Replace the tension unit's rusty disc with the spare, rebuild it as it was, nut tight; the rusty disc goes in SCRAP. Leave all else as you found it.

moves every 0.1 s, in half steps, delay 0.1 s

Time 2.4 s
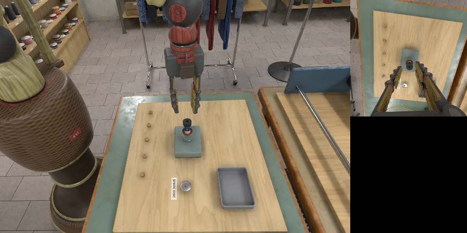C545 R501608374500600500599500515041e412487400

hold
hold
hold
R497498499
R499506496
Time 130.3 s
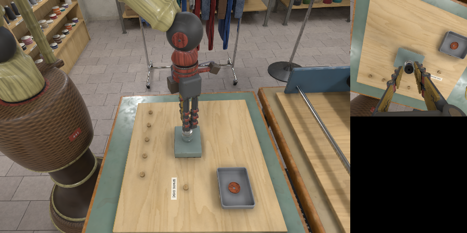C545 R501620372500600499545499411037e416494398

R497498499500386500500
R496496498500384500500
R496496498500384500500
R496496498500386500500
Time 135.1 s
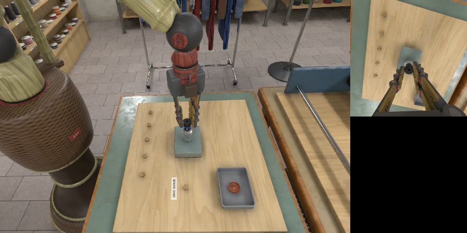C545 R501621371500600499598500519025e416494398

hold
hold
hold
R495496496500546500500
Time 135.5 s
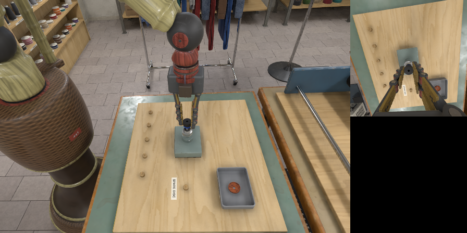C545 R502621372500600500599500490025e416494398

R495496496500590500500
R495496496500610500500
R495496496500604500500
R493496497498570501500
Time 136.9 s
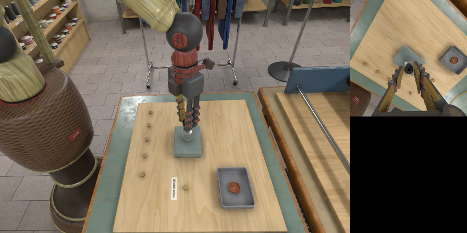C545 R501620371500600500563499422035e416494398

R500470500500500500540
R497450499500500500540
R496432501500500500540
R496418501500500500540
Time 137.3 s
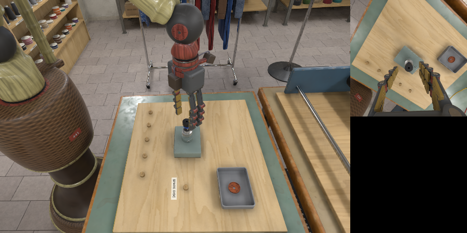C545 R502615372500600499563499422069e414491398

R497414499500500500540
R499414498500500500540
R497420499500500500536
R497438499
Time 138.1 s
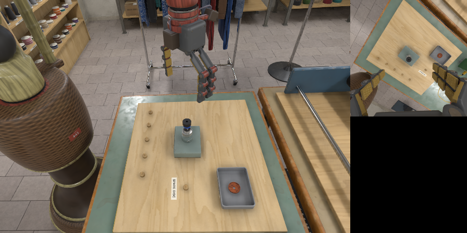C545 R501588372501600499563499422132e406483401

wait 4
R496496498
hold
hold
Re517500496
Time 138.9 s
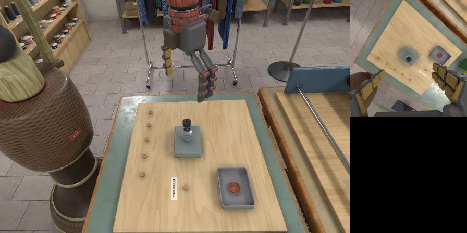C545 R501588372500600499563499422132e406483401

hold
hold
hold
hold
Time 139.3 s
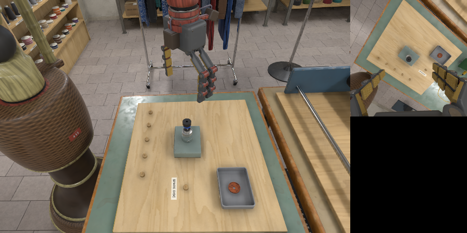C545 R501588372500600499563499422132e406482401

hold
hold
hold
hold
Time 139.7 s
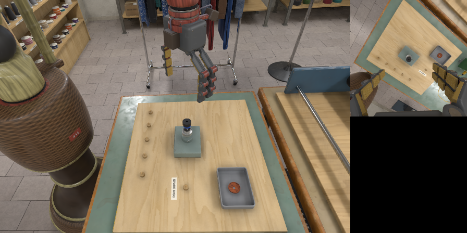C545 R501588372500600499563499422132e406482401

done
